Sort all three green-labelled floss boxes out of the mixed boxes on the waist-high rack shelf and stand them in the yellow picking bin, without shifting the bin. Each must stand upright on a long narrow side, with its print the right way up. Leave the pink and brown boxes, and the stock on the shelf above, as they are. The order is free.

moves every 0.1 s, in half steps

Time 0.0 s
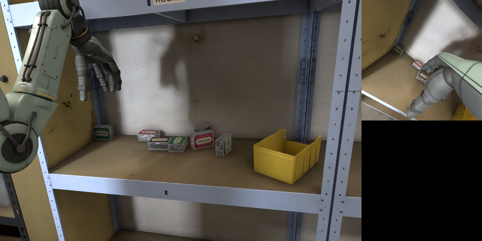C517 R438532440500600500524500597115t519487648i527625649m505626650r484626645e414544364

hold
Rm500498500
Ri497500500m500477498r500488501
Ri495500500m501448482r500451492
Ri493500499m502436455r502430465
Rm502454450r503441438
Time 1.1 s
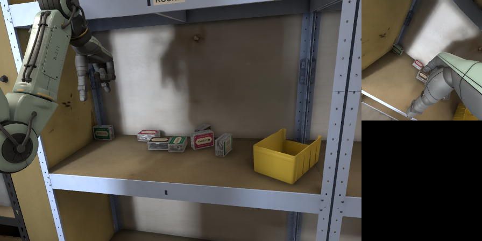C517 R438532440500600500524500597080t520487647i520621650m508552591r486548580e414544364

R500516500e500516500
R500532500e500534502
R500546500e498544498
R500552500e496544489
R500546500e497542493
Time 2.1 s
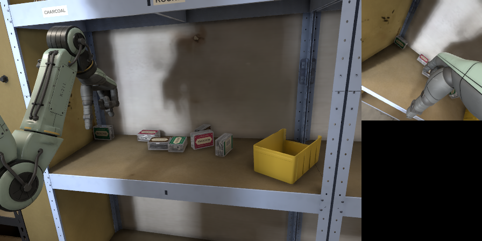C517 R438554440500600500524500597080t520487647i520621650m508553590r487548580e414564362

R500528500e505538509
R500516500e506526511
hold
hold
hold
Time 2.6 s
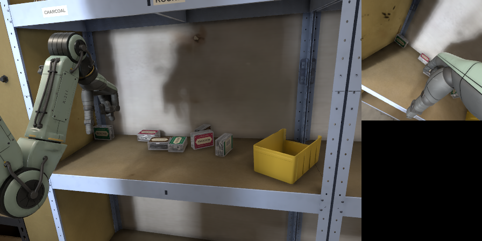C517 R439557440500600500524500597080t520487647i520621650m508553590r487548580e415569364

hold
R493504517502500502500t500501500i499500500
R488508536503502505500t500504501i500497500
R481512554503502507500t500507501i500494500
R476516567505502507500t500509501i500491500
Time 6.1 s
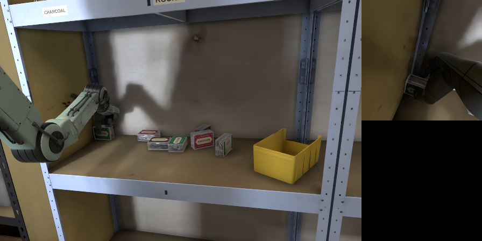C517 R409588525467591524532487594020t520528649i520583650m508552590r487548580e411556397

Rt500504500i501494500
Rt500504500i501494500
Rt500502499i500496499
Rt500508498i501491497m500500497r500500498
Rt501515496i502485495m500499496r500500496
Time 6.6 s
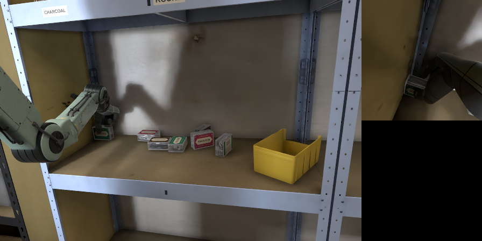C517 R409588525467591524532487594016t520530649i521578650m508553588r487548579e411556397

Rt501517496i502485496
Rt502518496m500500496r500500496
R500496500m500500496r500500497
R503480496t502517496i502485496m500500496r500500497
R510464490m500500496r500501497
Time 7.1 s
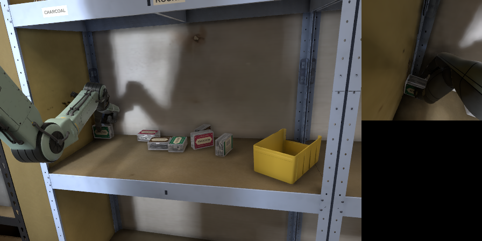C517 R409585524467591524532487594014t520531648i521578650m508552582r487549573e412556397

R528468464
R545480439m500500496r500501497
R558490423
R563494417m500501497r500501497
R561498417498500500500
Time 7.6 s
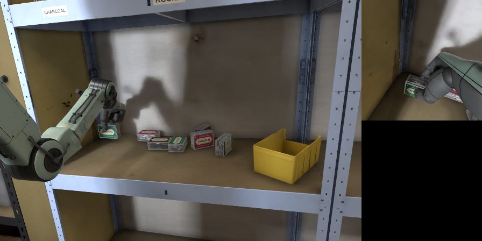C517 R423581506467591524533487594015t520531648i521578650m508553577r486550569e415562386

R561500419
R563500417498500502500m500501499r500501499
R565500418
R566502420
R566502420498500500500
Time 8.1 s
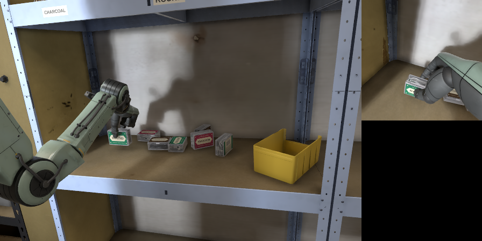C517 R438581486467591524533487594015t520531648i521578650m508554576r486551567e418567371

R568502422
R572502425
R576502426
R575502428
R577502432
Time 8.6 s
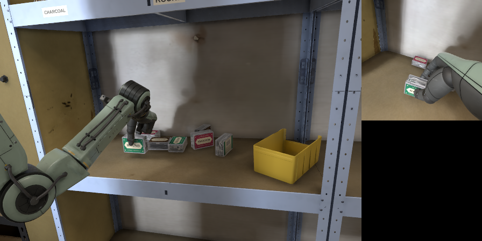C517 R460581463467591524533487594015t520531648i521578650m508554576r486551567e420569361

R580502435498502500500
R584502437
R585502440
R587502444
R588502446
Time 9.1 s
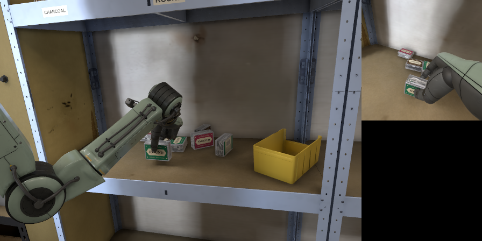C517 R483582446467591524534488593015t520531648i521578650m508554576r486551567e428568359

R590506446498500500500
R586508450
R575512456
R561516462498500500500
R543518473
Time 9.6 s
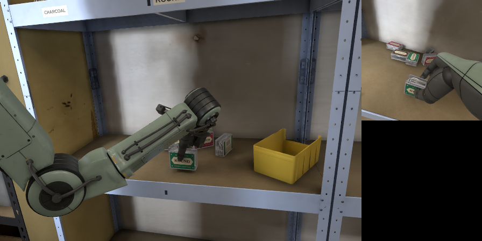C517 R502584435467591523534488593015t520531648i521578650m508554576r486551567e441564359

R529518485
R515516493
R505512497
hold
hold
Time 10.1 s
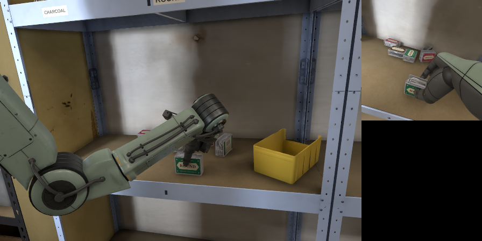C517 R506588432467592523534489593015t520531648i521578650m508554576r486551567e443563358

hold
R500502500t502512497i502488497
Rt500504499i500496499
Rt500499500i500501500
hold
Rt500499500
R500502500t500499500i500501500
Rt500497500i500503500
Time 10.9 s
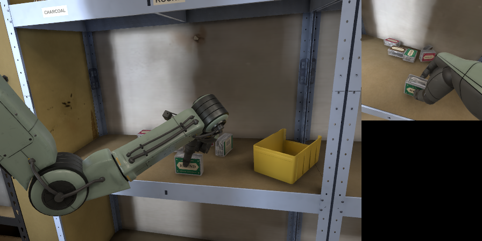C517 R506588432467592523534489593019t520529649i520581650m508554576r486551567e442563358

Rt500493500i499508500m500499504r500499503
Rt500493500i499509500m500499507r500497507
Rt500496500i499506500m500500507r500497508
Rt500499500m500500507r500499507
R500498500t500501500m500500506r500500505
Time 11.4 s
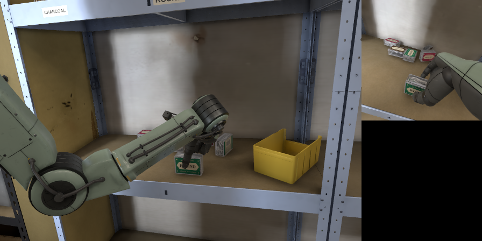C517 R506588432467592523534489593029t520523648i519589650m508553585r487548577e442563358

R500482500t500497500i500503500m500500503r500500504
R500460500500502500500t500494500i500506500m500500503
R498452500498510500500t500490500i500509500
R496456499496522497500t500489500i500510500
R496470499497530495500t500489500i500511500m500500501
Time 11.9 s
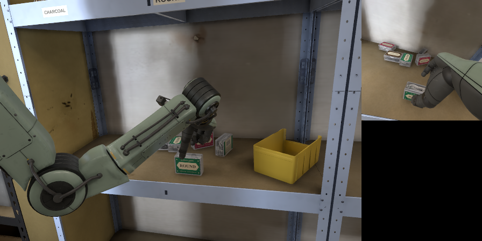C517 R506578432471592525544490589046t520512649i519600650m508553589r487548580e442564358

R496484499494534497500t500489500i500511499
R498494498494536497500t500489500i500511499
R498498500494536497500t500489500i500511500
R496498499494536497500t500490500i500509500
R496498499492534497500t500494500
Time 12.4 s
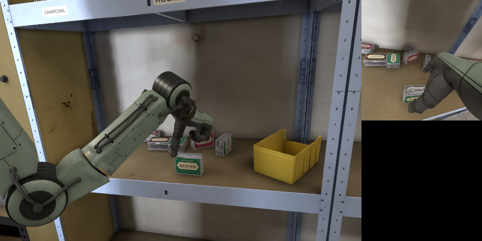C517 R506577432483595528572493569071t519495649i519618650m508553589r487548580e431567357

R498500500492534497500
R498500500492536497500
R496498501494536497500
R496498501494534499500
R498500500492534501500
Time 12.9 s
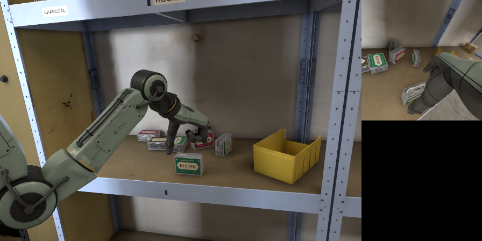C517 R506577432494596526591495542073t519493649i519618650m508553589r487548580e425569357

R498500502492536499500
R498500502492536499500
R498500502492536501500
R498498502493534503500
R498500502493534503500
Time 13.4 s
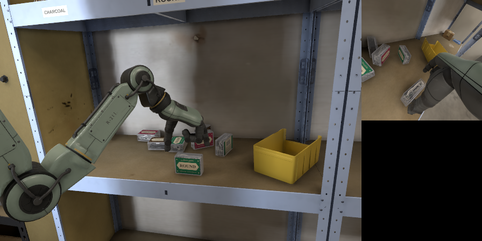C517 R506577432501598520600498509073t519493649i519618650m508553589r487548580e424568361

R500500502491536503500
R500500502491536503500
R498502502493532503500
R500504500495528503500
R500508500495522503500
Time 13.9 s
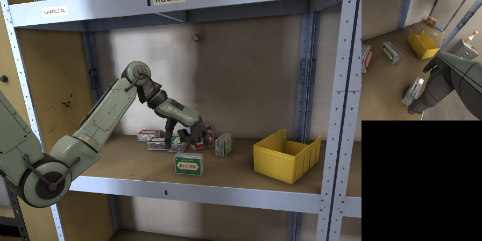C517 R506578432503599514598500478073t519493649i519618650m508553589r487548580e426566369

R500508500496518501500
R498506500
hold
R500500500500500500500
hold
R500502500t500501500i500498500
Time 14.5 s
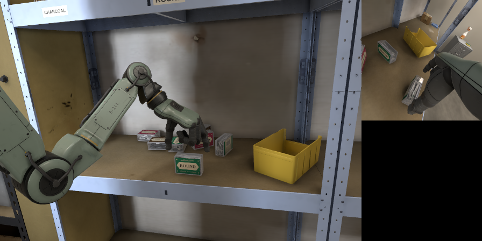C517 R505579432504599512596500472073t519493649i519618650m508553589r487548580e426566371

R502524500t500505500i500495500
R502552500t500505500i500494500
R500548500t500505500i500494500
R500526500t500505500i500494500
Rt500505500i500494500
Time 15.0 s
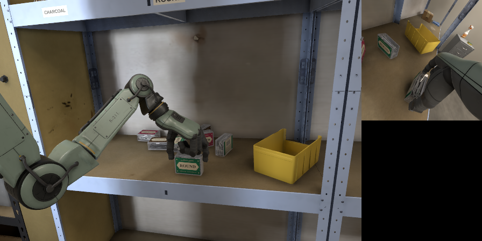C517 R506587432504599512596500472062t520500649i519610650m508553589r487548580e424567368

Rt500505500i500494500
Rt500505500i500494500
Rt500503500i500496500
Rt500508501i501492501m500500497r500500497
R500500500t500513501i501487501m500499496r500500496
